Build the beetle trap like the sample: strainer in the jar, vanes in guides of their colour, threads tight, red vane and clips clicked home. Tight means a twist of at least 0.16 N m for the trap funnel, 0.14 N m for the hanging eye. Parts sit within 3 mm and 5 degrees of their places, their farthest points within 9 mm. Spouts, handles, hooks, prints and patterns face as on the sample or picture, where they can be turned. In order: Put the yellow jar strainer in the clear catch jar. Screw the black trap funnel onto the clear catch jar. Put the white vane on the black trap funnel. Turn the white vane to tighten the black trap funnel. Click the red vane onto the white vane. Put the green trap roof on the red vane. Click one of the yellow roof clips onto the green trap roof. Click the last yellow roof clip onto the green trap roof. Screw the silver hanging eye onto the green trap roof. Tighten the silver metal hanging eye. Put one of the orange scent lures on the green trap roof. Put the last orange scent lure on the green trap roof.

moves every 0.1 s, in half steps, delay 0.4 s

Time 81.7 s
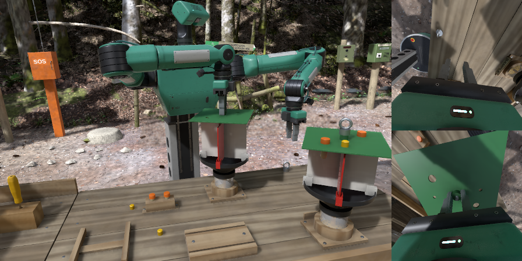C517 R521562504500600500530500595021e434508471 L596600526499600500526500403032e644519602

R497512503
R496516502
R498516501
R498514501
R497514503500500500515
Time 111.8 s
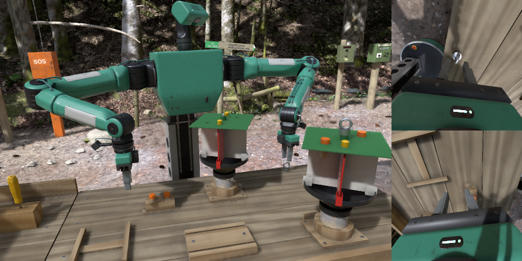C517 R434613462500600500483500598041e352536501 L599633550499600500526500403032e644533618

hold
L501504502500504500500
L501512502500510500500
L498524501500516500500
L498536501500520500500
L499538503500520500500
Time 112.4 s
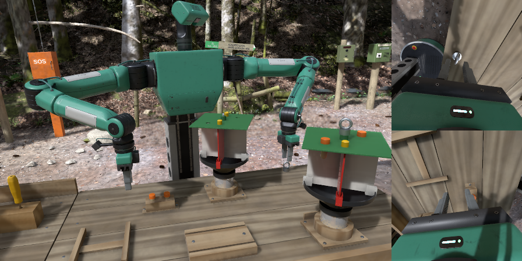C517 R435613462500600500483500598041e352536501 L600633550499600500526500403032e644533618

L501530502499518498500
L501518502500512500500
L498506501
hold
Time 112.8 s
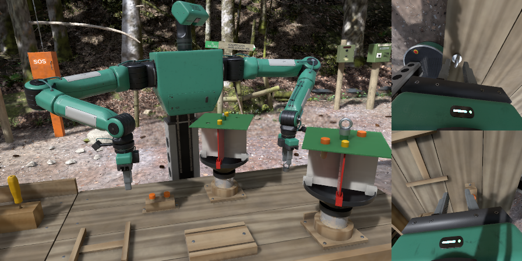C517 R434613462500600500483500598041e352536501 L600639550499600500515500401032e644534615

hold
hold
L501498502499500498468
hold
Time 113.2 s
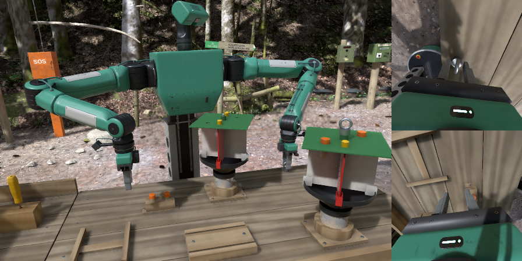C517 R435613462500600500483500598041e352536501 L600643550499600500506500400032e644535612

hold
hold
hold
hold
hold
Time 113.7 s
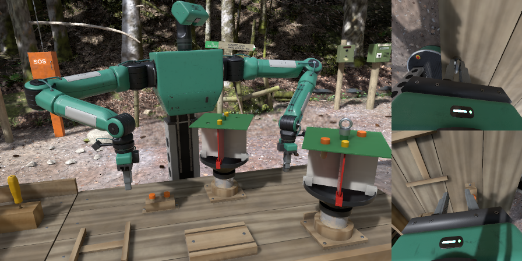C517 R434613462500600500483500598041e352536501 L600643549500600500506500400006e644535612

hold
L498486501500498500500
L498472501500494500500
L498458501500482500500
L499448498500468500500
L499442498500462500500
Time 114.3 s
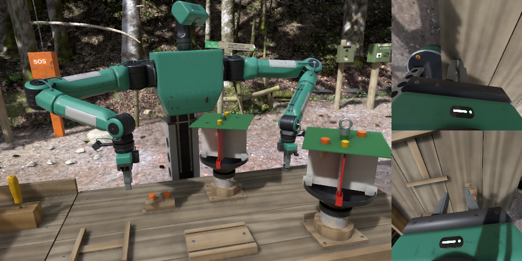C517 R435613462500600500483500598041e352536501 L600643550500600500506500400006e644535612

L496438495500464500500
L493434494500464500500
L492432493500462500500
L490432492500462500500
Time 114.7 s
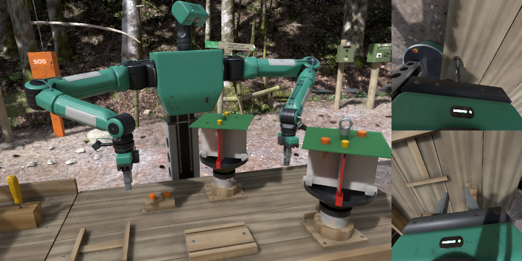C517 R435613462500600500483500598041e352536501 L600634549500600500523500403006e644533617

L487432491500464500500
L485430491500464500500
L482430489500464500500
L479432488500464500500
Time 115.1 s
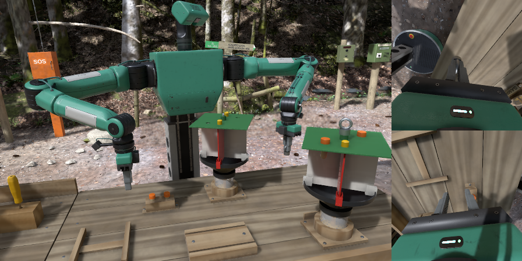C517 R434613462500600500483500598041e352536501 L598619547500600500550500413006e643531622

L477432484500464500500
L475432483500462500500
L470434483500462500500
L468436482500464500500
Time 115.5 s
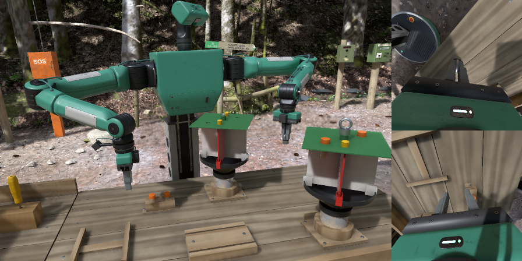C517 R434613462500600500483500598041e352536501 L595604545500600500571500430006e643530623

L465438481501464502500e504476454
L463440482501462502500e502474451
L461440478500462500500e501472445
L457444478500464500500e500470441
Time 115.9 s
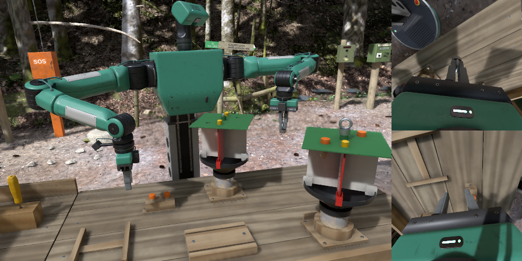C517 R435613462500600500483500598041e352536501 L589590541500600500588500453006e644527617

L454446477500464500500e495468436
L452450476500462500500e492468433
L451450474500462500500e489466432
L449454475498462501500e482464431
